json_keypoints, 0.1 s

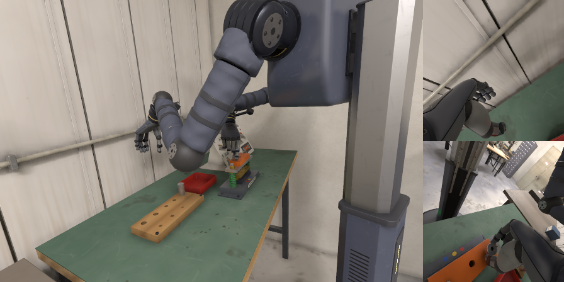R 334 46 965, 0 0 -100, -81 59 0, 12, tips 15 28 124, 15 65 125, 7 45 63, -10 42 56, -22 42 51. L 570 300 1014, 0 0 -100, -92 -39 0, 59, tips 15 -10 125, 21 -84 126, 4 -84 126, -12 -84 122, -28 -86 110. Base. Camera -240 598 1206, 78 -59 -21, -62 -78 -8
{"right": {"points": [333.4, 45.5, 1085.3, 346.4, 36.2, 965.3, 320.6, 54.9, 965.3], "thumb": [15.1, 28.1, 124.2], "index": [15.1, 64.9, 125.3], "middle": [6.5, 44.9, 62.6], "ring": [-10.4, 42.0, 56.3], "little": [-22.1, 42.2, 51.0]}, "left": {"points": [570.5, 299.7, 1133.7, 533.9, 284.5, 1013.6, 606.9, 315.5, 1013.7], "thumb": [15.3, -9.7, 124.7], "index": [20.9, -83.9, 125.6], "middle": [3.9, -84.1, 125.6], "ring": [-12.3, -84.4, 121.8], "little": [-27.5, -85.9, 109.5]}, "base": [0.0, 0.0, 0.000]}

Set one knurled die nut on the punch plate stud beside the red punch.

{"right": {"points": [332.8, 46.1, 1084.7, 340.9, 39.3, 964.7, 325.8, 52.4, 964.6], "thumb": [16.2, 41.9, 120.5], "index": [17.1, 51.5, 121.5], "middle": [6.5, 44.9, 62.5], "ring": [-10.2, 41.8, 56.6], "little": [-21.7, 42.2, 50.8]}, "left": {"points": [570.5, 299.8, 1133.6, 533.8, 284.6, 1013.6, 607.0, 315.6, 1013.6], "thumb": [15.3, -9.8, 124.7], "index": [20.8, -84.4, 125.6], "middle": [3.9, -84.5, 125.6], "ring": [-12.2, -84.6, 121.8], "little": [-27.4, -85.9, 109.5]}, "base": [-0.2, 0.1, 0.000]}
